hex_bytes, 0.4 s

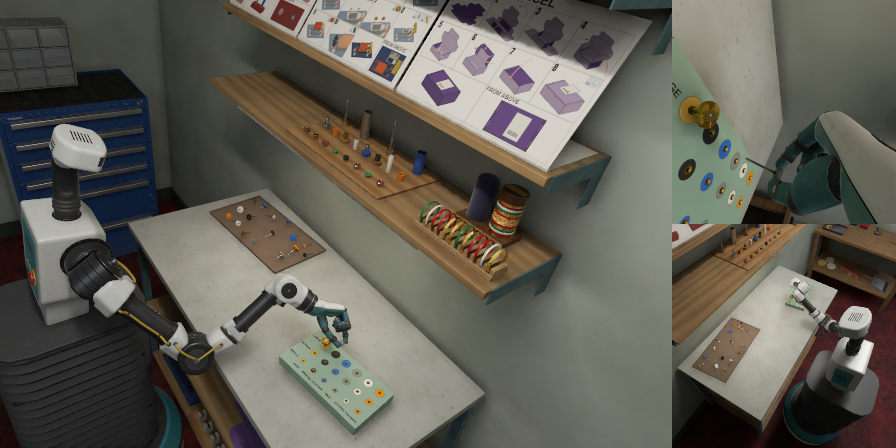R 154 1063 960, 47 64 -62, 80 0 60, 3, tips 15 34 124, 16 60 126, 6 43 70, -10 41 62, -21 40 56. Base. Camera 1189, 7 57 82, 99 -13 0

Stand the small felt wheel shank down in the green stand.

7FA7F27F9800800800FFF80080080080080080080080080080080080080080080081565E690
